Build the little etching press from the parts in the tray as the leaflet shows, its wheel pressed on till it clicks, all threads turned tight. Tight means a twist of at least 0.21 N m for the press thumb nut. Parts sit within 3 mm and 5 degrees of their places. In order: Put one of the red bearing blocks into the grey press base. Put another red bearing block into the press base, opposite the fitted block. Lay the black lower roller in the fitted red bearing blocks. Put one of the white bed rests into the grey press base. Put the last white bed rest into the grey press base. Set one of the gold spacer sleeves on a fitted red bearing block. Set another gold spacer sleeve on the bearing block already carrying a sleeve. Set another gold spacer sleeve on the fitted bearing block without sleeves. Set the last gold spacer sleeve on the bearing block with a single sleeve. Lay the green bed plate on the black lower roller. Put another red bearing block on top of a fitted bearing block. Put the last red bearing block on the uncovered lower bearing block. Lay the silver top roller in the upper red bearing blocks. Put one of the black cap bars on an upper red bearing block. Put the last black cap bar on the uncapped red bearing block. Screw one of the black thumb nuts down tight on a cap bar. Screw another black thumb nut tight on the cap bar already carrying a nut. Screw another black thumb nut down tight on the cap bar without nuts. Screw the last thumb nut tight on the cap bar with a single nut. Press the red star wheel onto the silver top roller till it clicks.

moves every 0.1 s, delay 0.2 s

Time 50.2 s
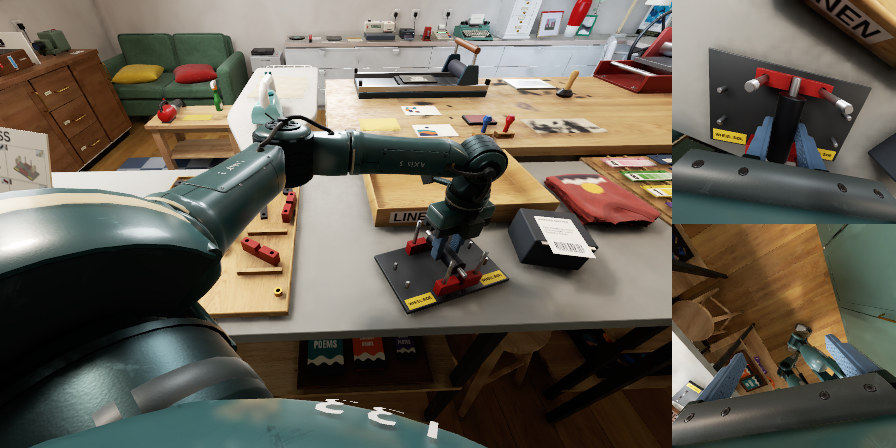C542 R615561223500600500483500401110e611532153 L558611345501600501596499529031e481551344 E541542

L500505500
L500500500
hold
hold
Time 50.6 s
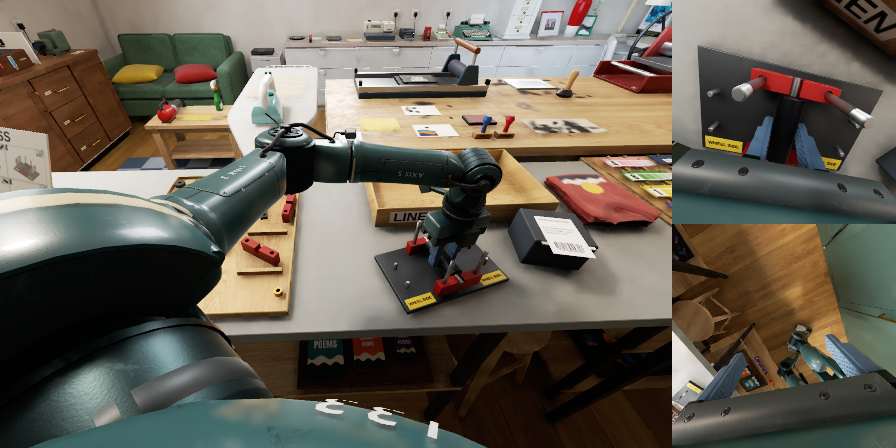C542 R615561223500600500483500401110e611532153 L558615345501600501596499529031e481554344 E541542

L500498500
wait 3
L500500500500500500510
L500500500500500500508
hold
hold
L500495499
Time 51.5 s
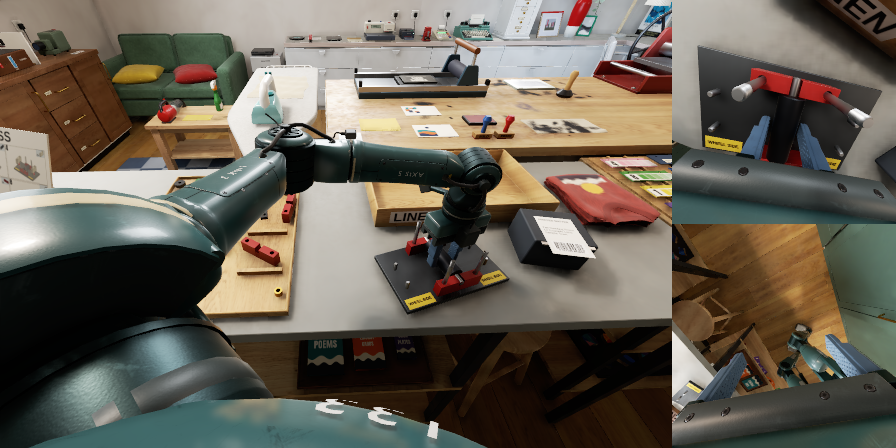C542 R615561223500600500483500401110e611532153 L558615346501600501596498529039e481554344 E541542

L500481499
L500465500
L499453500
L496448500499500500495
L488450503499501500500
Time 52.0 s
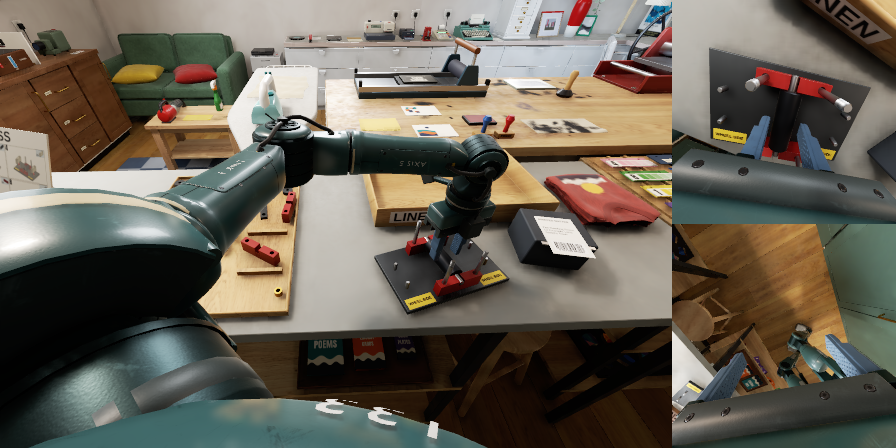C542 R615561223500600500483500401110e611532153 L558607345501600501596498529039e481550345 E541542

L475461507500502500500
L459479511500504501500
L447494514499505501500
L442501515499506501500
